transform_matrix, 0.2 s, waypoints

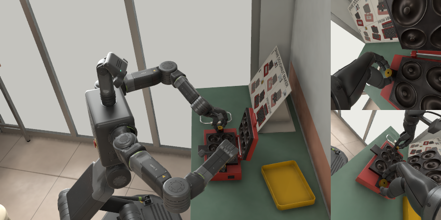R 425 -287 88, 0 0 -100, 35 94 0, 27, tips 15 25 124, 24 67 125, 6 67 125, -10 43 56, -22 42 51. L 521 -48 89, 1 0 -100, -91 -42 -1, 27, tips 17 -25 124, 24 -67 125, 6 -67 125, -10 -43 56, -22 -42 50. Base. Camera -36 -1360 1372, 17 76 -62, 94 -31 -12
right matrix: -0.936 0.352 -0.002 0.425 0.352 0.936 -0.001 -0.287 0.002 -0.002 -1.000 0.088; gripper: 0.027; thumb: 0.015 0.025 0.124; index: 0.024 0.067 0.125; middle: 0.006 0.067 0.125; ring: -0.010 0.043 0.056; little: -0.022 0.042 0.051
left matrix: 0.420 -0.907 0.006 0.521 -0.907 -0.420 0.004 -0.048 -0.001 -0.007 -1.000 0.089; gripper: 0.027; thumb: 0.017 -0.025 0.124; index: 0.024 -0.067 0.125; middle: 0.006 -0.067 0.125; ring: -0.010 -0.043 0.056; little: -0.022 -0.042 0.050
base: 0.000 0.000 0.000

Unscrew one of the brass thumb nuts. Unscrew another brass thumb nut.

right matrix: -0.735 0.678 -0.005 0.424 0.678 0.735 0.001 -0.286 0.004 -0.002 -1.000 0.089; gripper: 0.029; thumb: 0.016 0.025 0.124; index: 0.024 0.068 0.125; middle: 0.006 0.068 0.124; little: -0.021 0.041 0.052
left matrix: 0.035 -0.999 0.003 0.520 -0.999 -0.035 0.004 -0.048 -0.004 -0.003 -1.000 0.090; gripper: 0.030; thumb: 0.016 -0.025 0.123; index: 0.024 -0.069 0.125; middle: 0.006 -0.069 0.125; ring: -0.010 -0.042 0.056
